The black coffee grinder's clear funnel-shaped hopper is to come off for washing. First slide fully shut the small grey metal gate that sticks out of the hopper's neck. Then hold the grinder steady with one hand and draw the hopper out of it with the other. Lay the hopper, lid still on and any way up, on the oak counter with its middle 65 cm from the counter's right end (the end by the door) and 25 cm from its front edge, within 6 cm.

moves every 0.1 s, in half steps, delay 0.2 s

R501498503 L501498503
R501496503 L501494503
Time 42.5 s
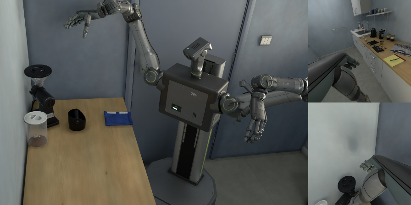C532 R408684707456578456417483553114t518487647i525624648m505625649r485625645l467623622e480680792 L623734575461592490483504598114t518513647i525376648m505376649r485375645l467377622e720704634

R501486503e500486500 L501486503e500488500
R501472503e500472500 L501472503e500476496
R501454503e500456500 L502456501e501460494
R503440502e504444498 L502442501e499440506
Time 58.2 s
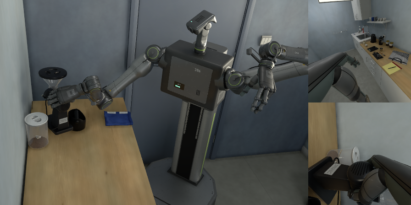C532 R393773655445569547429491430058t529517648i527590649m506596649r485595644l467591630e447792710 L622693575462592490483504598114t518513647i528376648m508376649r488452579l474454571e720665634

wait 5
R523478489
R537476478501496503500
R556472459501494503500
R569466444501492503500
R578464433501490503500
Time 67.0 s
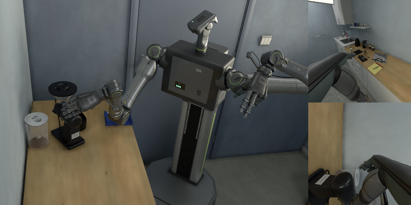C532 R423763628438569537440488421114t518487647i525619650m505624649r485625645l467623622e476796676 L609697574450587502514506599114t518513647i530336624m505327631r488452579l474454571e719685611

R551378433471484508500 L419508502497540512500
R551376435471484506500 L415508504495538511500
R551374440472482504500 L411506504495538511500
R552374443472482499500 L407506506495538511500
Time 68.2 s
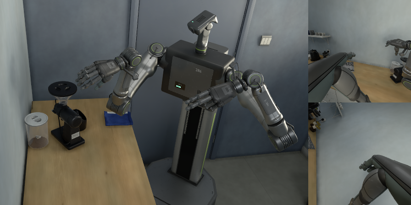C532 R445704597432572485464450421114t518487647i525619650m505624649r485625645l467623622e476758647 L567701576445577532568519571114t518513647i530336624m505327631r488452579l474454571e669731567

R405438533473474479500 L388508518494534510500
R389474551480478476500 L391508520494534510500
R385502565484480472500 L396508521495532509500
R386524578489482468500 L395510522495532509500
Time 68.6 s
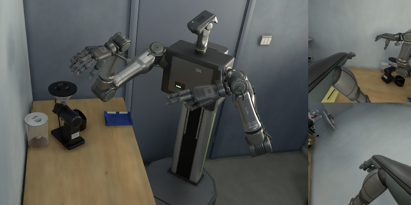C532 R436690596442573465471441425114t518487647i525619650m505624649r485625645l467623622e455743656 L549703578448575541580525555114t518513647i530336624m505327631r488452579l474454571e643742564

R393540590494482461500 L394510524495530509500
R402550599497484456500 L392510527496530510500
R412552605499486452500 L390512526495530509500
R424550608501490449500 L391514529495530509500
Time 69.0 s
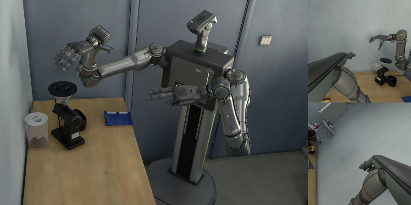C532 R419693607459580456468442425114t518487647i525619650m505624649r485625645l467623622e431738683 L533704581453574548587530540114t518513647i530336624m505327631r488452579l474454571e621748566

R437542607502492447500 L390514531495530509500
R446534603502494447500 L390514531495530509500
R453522596500494446500 L390514534495530509500
R456512588497496447500 L392514535494528510500
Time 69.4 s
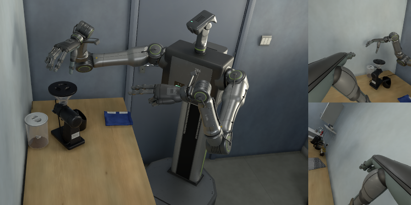C532 R408702623484588455458453422114t518487647i525619650m505624649r485625645l467623622e418734716 L515707586459574554591534524114t518513647i530336624m505327631r488452579l474454571e601751572

R457500582495498447500 L393516537494526510500
R458492575495500447500 L393516537494526510500
R456482572492502448500 L393516540493524507500
R454478568491502450500 L395516541493524507500
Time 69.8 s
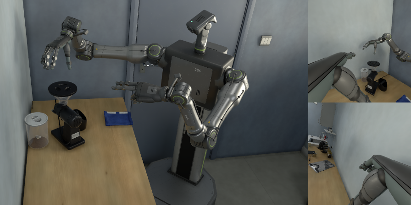C532 R402704636511588454448465422114t518487647i525619650m505624649r485625645l467623622e416727740 L498709591464573558592539508114t518513647i530336624m505327631r488452579l474454571e584751579

R453474565489504449500 L396518544493524507500
R451474564488504450500 L396518547492524509500
R451474561488506450500 L397520549492522509500
R451476561488506450500 L400520552492522509500
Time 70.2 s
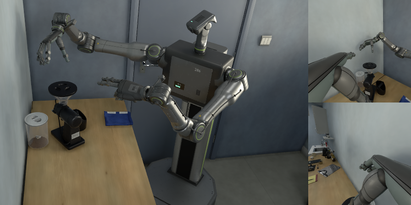C532 R395701647534579450440477424114t518487647i525619650m505624649r485625645l467623622e417721753 L481712598470574560590542493114t518513647i530336624m505327631r488452579l474454571e571748587

R453478561489506449500 L401522554492520509500
R456482560491506450500 L405522555492520509500
R463486557492504453500 L413520554492518509500
R471492550495504459500 L426518551492514509500
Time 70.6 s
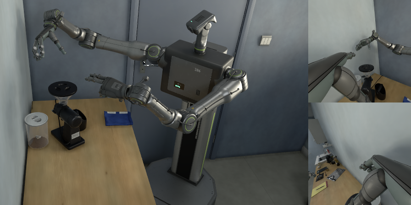C532 R388697656552564444433491427114t518487647i525619650m505624649r485625645l467623622e418717760 L464716606475575561587545480114t518513647i530336624m505327631r488452579l474454571e559741595

R481496542498502466500 L442514542493510507500
R490496531498502473500 L459510533494508506500
R497496520 L476504520
hold
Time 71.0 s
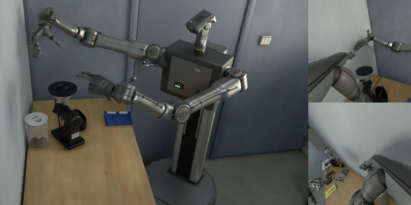C532 R383695663564549441431504428114t518487647i525619650m505624649r485625645l467623622e419716763 L452719613477577560583548471114t518513647i530336624m505327631r488452579l474454571e551733603

L500500504
hold
hold
hold
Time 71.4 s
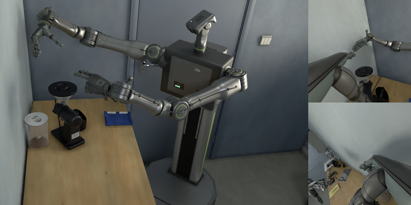C532 R383695665566545440431507428114t518487647i525619650m505624649r485625645l467623622e419716764 L449720615477577559582548469114t518513647i530336624m505327631r488452579l474454571e549730605

hold
hold
R503500502 L508496502
R503502502 L510494504
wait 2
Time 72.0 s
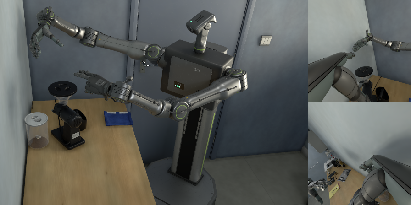C532 R382695665566545440431507428114t518487647i525619650m505624649r485625645l467623622e419716764 L449720615477577559582548469114t518513647i530336624m505327631r488452579l474454571e549731605

hold
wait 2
Ri501505499r500487501l500497502
Ri502505499m501500500r501450492l502474508
Ri503504499m502500500r502431465l507437495
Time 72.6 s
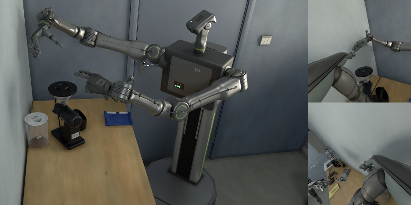C532 R382696665566545440431507428114t518487647i525620650m505624649r485625645l467623622e419716764 L450720615477577559582548469114t518513647i530336624m505327631r488452579l474454571e549731605

Ri502501500m502500500r503443437l509429461
Rr502476451l504458445
Rm501500500r501495477l502489458
Rl500501486
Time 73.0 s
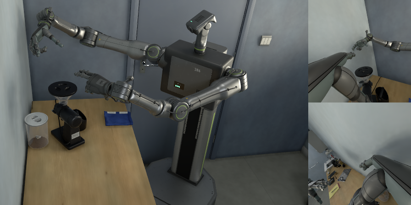C532 R382695665566545440431507428114t518487647i528624649m507624649r488548595l474548601e419716764 L450720615477577559582548469114t518513647i530336624m505327631r488452579l474454571e549731605

Rr500500497l501500498
R504500500r500500497l501500498 L506500501
R503508502l500501497e497518486 L506508501e497502501
R505520503r500500497l500500498e497530486 L506520501e497514501
R505534503l500500498e497544486 L505532503e496526502
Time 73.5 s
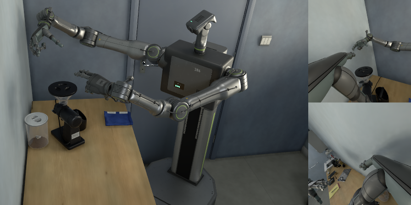C532 R382696665566545440431507428114t518487647i528623649m508624649r488547582l475546574e419716764 L450720615477577559582548469114t518513647i530336624m505327631r488452579l474454571e549731605

R504544500e497554486 L503544502e496538502
R504556500r500501499e497562489 L503556502e498548503
R504566500e497568493 L504568500e498558503
R505568503e499570494 L506568501e498560503
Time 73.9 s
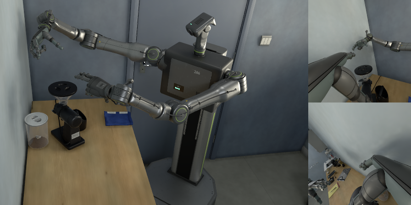C532 R382699665566545441431507428114t518487647i528623649m508624649r488547580l475546571e419721764 L450723615477577559582548469114t518513647i530336624m505327631r488452579l474454571e549736605

R505566503e498570492 L505566503e498560503
R505562503e497570489 L505560503e496556502
R505562503e497570489 L505562503e496556502
R503562502e496570488 L503562502e497554501
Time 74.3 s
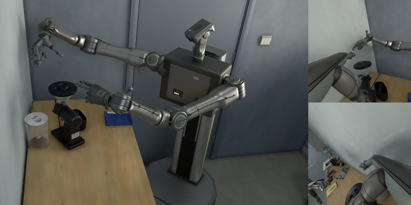C532 R382711665566545440431507428114t518487647i528623649m508624649r488548579l475546571e420730765 L450735615477577559582548469114t518513647i530336624m505327631r488452579l474454571e549746605

R504562500e496570488 L503562502e497554501
R504560500e496570488 L503560502e497554501
R506560501e496570488 L506558501e497554501
R505558503e496568488 L506558501e497554501
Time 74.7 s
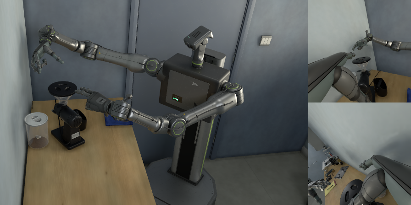C532 R382720665566545441431507428114t518487647i528623649m508624649r488548579l475546571e420740765 L450744615477577559582548469114t518513647i530336624m505327631r488452579l474454571e549756605

R505558503e497568486 L506558501e497552501
R503558502e496570488 L503560502e497554501
R503560502e496570488 L503560502e496554502
R504560500e496570488 L503560502e497554501
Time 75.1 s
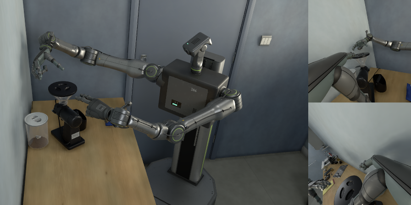C532 R382731665566545441431507428114t518487647i528623649m508624649r488548579l475546571e420750765 L450755615477577559582548469114t518513647i530336624m505327631r488452579l474454571e549766605

R504562500e497570489 L503560502e497556501
R506560501e497568489 L504560500e497554501
R505560503e497568489 L504560500e497554501
R505554503e497568486 L504556500e497552501
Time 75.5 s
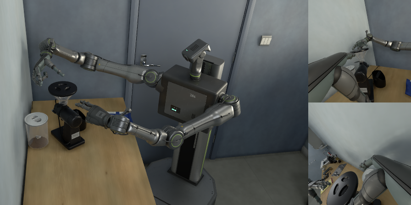C532 R382739665566545440431507428114t518487647i528623649m508624649r488548579l475546571e419760764 L450763615477577559582548469114t518513647i530336624m505327631r488452579l474454571e549776605

R503548502e495566481 L503548502e497546501
R503536502e496552483 L505536503
R504522500e496536483 L505524503
hold
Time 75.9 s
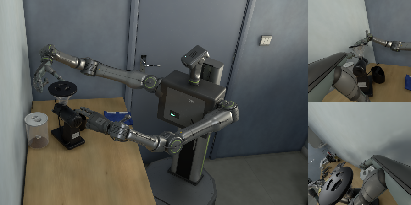C532 R382750665566545441431507428114t518487647i528623649m508624649r488548579l475546571e419770764 L450774615477577559582548469114t518513647i530336624m505327631r488452579l474454571e549785605

hold
L504500500
hold
hold
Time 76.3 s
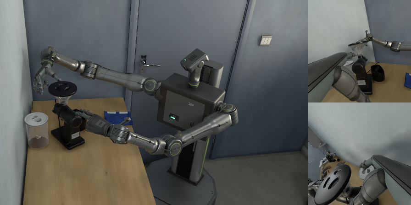C532 R383753665566545441431507428114t518487647i528623649m508624649r488548579l475546571e419774763 L450777616477577559582548469114t518513647i530336624m505327631r488452579l474454571e549789605

R503500502
hold
R505500496500496500500t500503501i500499500m500497500 L501500503498500503500
R507506485500490500500 L493500503493502507500
R514514469500480500500m500498500 L485502505487502513500
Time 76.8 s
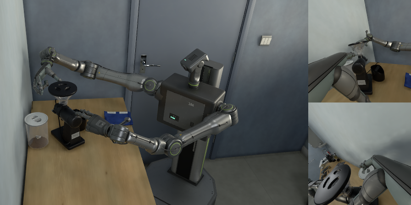C532 R382753665566545440431507428114t518487647i528623649m508624649r488548579l475546571e419774764 L450777615477577559582548469114t518513647i530336624m505327631r488452579l474454571e549788605

R525524452500470500500 L478506505481504516500
R538530441500464500500 L473514509477504519500
R550534437500460500500 L470522510476504520500
R556534443501460503500 L470528510475504522500
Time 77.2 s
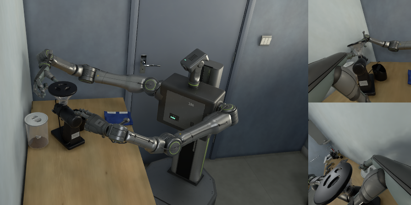C532 R384756660572545448439507421112t518490648i528617651m508622649r488548579l475546571e417777755 L447778616473579554578551464114t518513647i530336624m505327631r488452579l474454571e548788606

R560532452499462502500 L473530509476504520500
R557528460499468502500 L477528507480504518500
R553526471500474500500 L480528506481504516500
R546520479500480500500 L482524506484502514500
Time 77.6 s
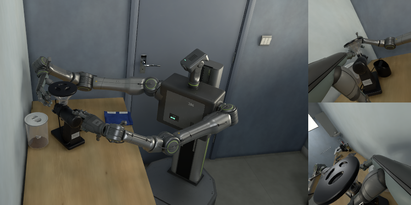C532 R393761652582545464457507410112t518490648i528617651m508622649r488548579l475546571e416782740 L441782616465582544571554456114t518513647i530336624m505327631r488452579l474454571e546788608

R536516487500486500500 L488520504488502512500
R529510492 L492514505490502508500
R521506496 L495512504493502507500
L498508503494500506500
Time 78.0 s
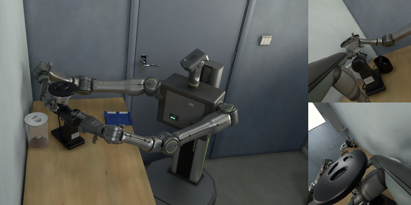C532 R399765649585545473467507406112t518490648i528617651m508622649r488548579l475546571e416786734 L438786617460583538567555450114t518513647i530336624m505327631r488452579l474454571e545789610

Ri501506498
R504500500
Ri500507498 L503498502
R504498500i500505498
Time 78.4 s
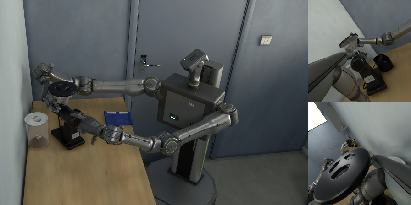C532 R401766648585545474468507406112t518490648i528618650m508622649r488548579l475546571e416787735 L437788617457583536565556448114t518513647i530336624m505327631r488452579l474454571e545791611

Ri500502499
hold
Rt500503500i500496500m500497500 L503500502
Rt500506500i500493500m500493500 L503504502
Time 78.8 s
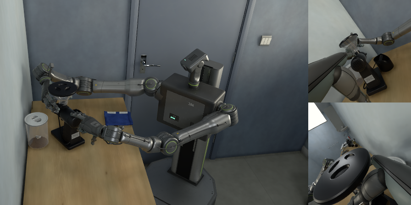C532 R401766648585545474468507406114t518490648i528622649m508622649r488548579l475546571e416787735 L437788617457583536565556448114t518513647i530336624m505327631r488452579l474454571e545791611

R503496502t500509500i500491500m500491500 L503508502
Rt500510500i500490500m500490500 L505512503
R503494502t500510500i500490500m500490500 L504512505
Rt500510500i500489500m500489500 L502512504
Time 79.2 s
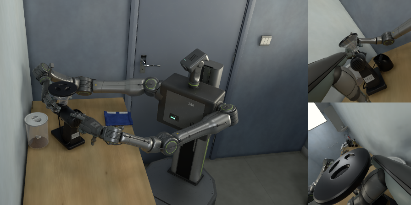C532 R401766648585545474468507406100t518497648i528615649m507615649r488548579l475546571e416787735 L436789617457583536565556448114t518513647i530336624m505327631r488452579l474454571e545791611

Rt500511500i500489500m500489500 L501512506i500500499m500502501
Rt500511500i499488500m500489500 L501512506i501499499m500503502
Rt500510500i499488500m500489500 L501510506i501501501m501505504
Rt500509500i499488500m500501500 L502508504i500505505m501508506
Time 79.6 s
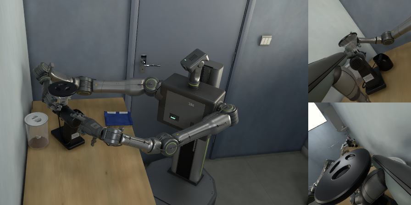C532 R401765648585545474468507406071t518512648i529601649m507600649r488548579l475546571e416787735 L436791617457582536565557449114t518513647i530334621m505325629r488452579l474454571e545793612

R503498502t500509500i499488500 Li500506506m502510509
R503498502502498501500t500509500i499488500 Li499508507
Rt500501499i499499500m501496499 Li499509508m503508507
Rt501513497i499498499m500487498r500500497l500501498 Li499509508m504509508
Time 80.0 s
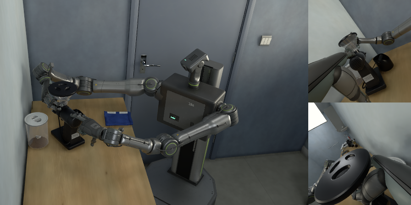C532 R401765648585545474468507406055t518522648i529590649m507599649r488548579l475546571e416787735 L436791617456582537564557449114t518513647i531334621m504326629r488452579l474454571e545794612

R503500499500500500500t502526493i499493498m500481496r500500496l501500497 Li499511509
Rt502531491i498488497m500483496l501501497 Li499511509m505509507
Rt502534491i498485497m501484497r500500496l501501497 Li499511509
Rt502533490i498487497l501501497 Li499509508m506508506
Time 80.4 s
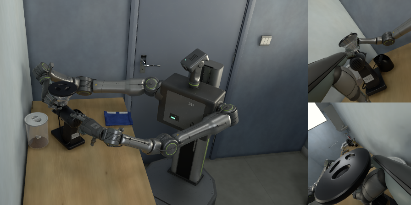C532 R401765649585546475468507405046t519525647i528585648m506592648r488548577l475547569e416787734 L436790618455581537564558450114t518513647i530336623m504327631r488452579l474454571e545794612

Rt501528493i499492499m501491499 L503512499i500508507m507507505
Rt499508499i499507502m501505502r500500501l501499501 Li500507507m507506505
Rt498483501i501526502m502521502r500500502l501498503 Lm507506505
Rt498472500i501530501m502527501r500500502l501498503 Li498507506m506506505
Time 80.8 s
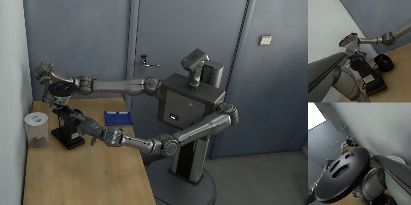C532 R401766649586545475468508406037t519527648i528578648m505585647r488548573l475548565e416787734 L436790618455581537564558450114t518513647i531337624m505328631r488452579l474454571e545794612

Rt499470499i501533499m502525500r500500502l500500502 L503510502i498500500m504506505
Rt500485499i498523497r500500503l500500502 Li497495495m503506505
Rt500497500i498509499m500502500 Li496495495m502506505
R503496502i499498500r500500502l500500502 L505506503i495496495m501508506
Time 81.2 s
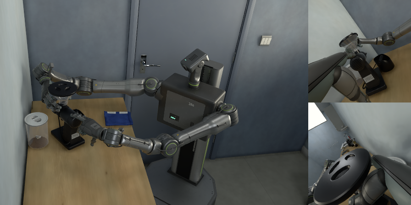C532 R401766648585545475468507406090t517502648i530609649m507611649r488548576l475546568e416787734 L436790617455581537564558450114t518513647i532336624m506327630r488452579l474454571e545794612

Ri500493501 Li498497497m499509508
Rm500499500 Li502503503m499511509
R503498499i500498501m500499500 Li503506506m499513510
R501498498 Li503502502m500513510
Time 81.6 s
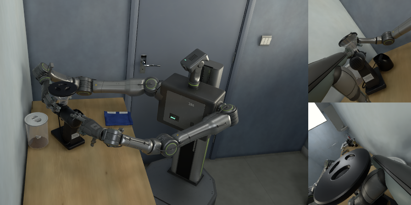C532 R401765648585546475468507406097t517499648i528614648m507613649r488548578l475546571e416787734 L436791617456582537564558449114t518513647i527330616m505325629r488452579l474454571e545794612

R502498497 Li505496496m501513510
R500498496 Li506496495m503511509
R503498495 Li506496495m504511509
R500498496 L503508502i500498498m505511509
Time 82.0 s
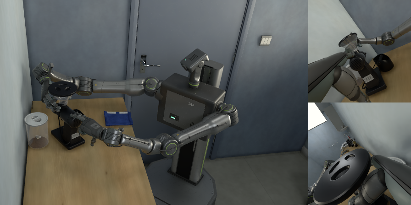C532 R401765648585546475468507406096t517499648i528613649m507613649r488548578l475546571e416787734 L436791617455582537564558449114t518513647i532333621m504327630r488452579l474454571e545794612

R502498497 Li497499499m505511509
R500498496 Li496501501
Li498503503m504513510
R502498497 Li499504504
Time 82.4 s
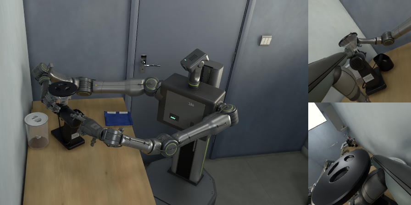C532 R401765647585545475468507406096t517499648i528613649m507613649r488548578l475546571e416787732 L436791617455582537564558450114t518513647i532332619m505326629r488452579l474454571e545794612

R502498497 L503506502i499506506
R502498497 Li498508507m503513510
R502498497 Li498508508
R501498498 Li497509507m502512509
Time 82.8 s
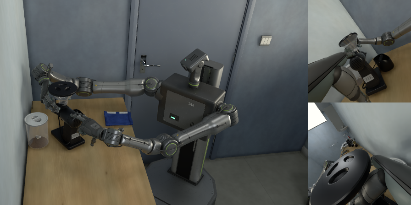C532 R401766646585545475468507406096t517499648i528613649m507613649r488548578l475546571e416787731 L436791617455581537564558450114t518513647i531335622m505327630r488452579l474454571e545794612

R501500498501500503500
R498502499501500506500 Li498505504m503510508
R498504499502500508500 Li498507506m504509508
R497504501501500510500 Li499506506m504507507
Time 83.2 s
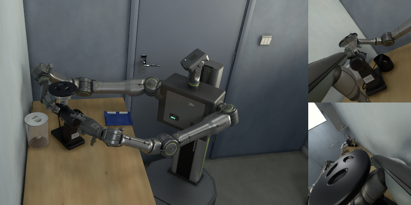C532 R400766646585546475468507406096t517499648i528613649m507613649r488548578l475546571e416787731 L436790618455581537564558450114t518513647i530337623m504328631r488452579l474454571e545794612

R499506502501498510500 Li500506506m505508507
hold
R501502503501500506500 Li500507507m505507505
Li499509508m504505504
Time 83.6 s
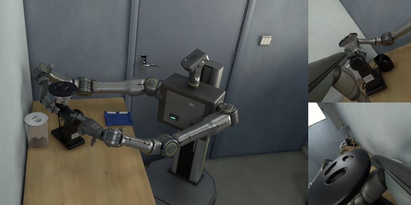C532 R400767646583550475468506405096t517499648i528613649m507613649r488548578l475546571e416786730 L436791617455581537564558450114t518513647i531336623m505327631r488452579l474454571e545794612

Li499506506m504504503
Li498502502m503504503
Li498500500
Li498497496m502505503
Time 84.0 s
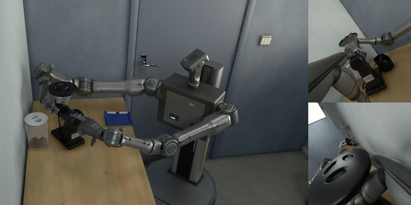C532 R399767646582552475468506406096t517499648i528613649m507613649r488548578l475546571e416786730 L436791617455581537564558450114t518513647i531335622m506326630r488452579l474454571e545794612

Li498496495m501507505
Lm501509508
Ri500499500m500498500 Li500504504m501512511
Rt500504500i500496500m500495500 L505506503i501506506m500511510
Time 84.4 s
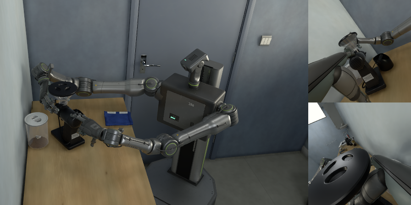C532 R399767646582552475468506406096t517499648i528613649m507613649r488548578l475546571e416786730 L436791617456582537564557449114t518513647i529331617m505325627r488452579l474454571e545794612

R503496502t500507500i500492500m500492500 L502510504i501505506m501513511
Rt500510500i500490500m500490500 L502514504i501506507m501514512
R503496502t500510500i500490500m500489500 L502516504i502509509m502515512
R504498505t500510500i500502500m500489500 L502518504i503511510m503516513
